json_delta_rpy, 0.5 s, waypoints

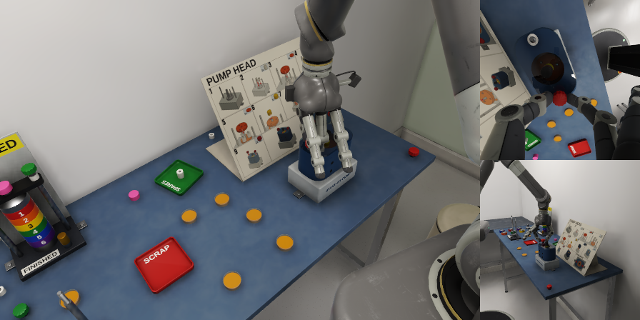R 526 -33 172, -4 1 -100, -99 16 4, 23, tips 0 -25 176, 30 124 157, 0 22 178, -30 124 158. Base. Camera -13 329 703, 70 -23 -68, -37 -92 -7

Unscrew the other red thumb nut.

{"arm": {"rotation": {"roll": 0.0, "pitch": 0.0, "yaw": 0.5}, "grip": 0.04, "thumb": {"thumb_x": 0.0, "thumb_y": 25.2, "thumb_z": -10.8}, "index": {"index_x": 0.0, "index_y": -15.0, "index_z": 11.9}, "middle": {"middle_x": 0.0, "middle_y": -37.3, "middle_z": -18.8}, "ring": {"ring_x": 0.0, "ring_y": -15.0, "ring_z": 11.9}}, "base": {"forward": -0.2, "left": 0.0, "turn_left": 0.0}}
